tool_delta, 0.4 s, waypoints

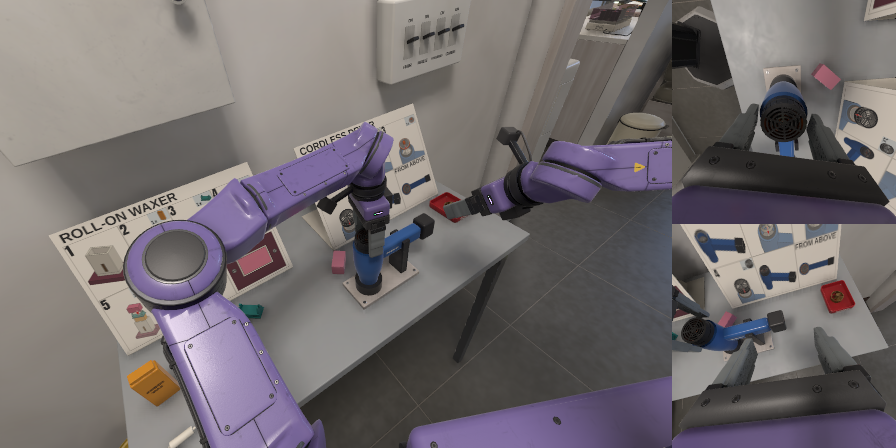R 235 404 487, -33 72 61, 88 0 47, 80. L 31 466 466, 0 100 0, -32 0 95, 69. Base. Camera 640, -5 67 74, 100 8 0

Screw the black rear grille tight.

R500500500 L500499500500500424500 B500500500
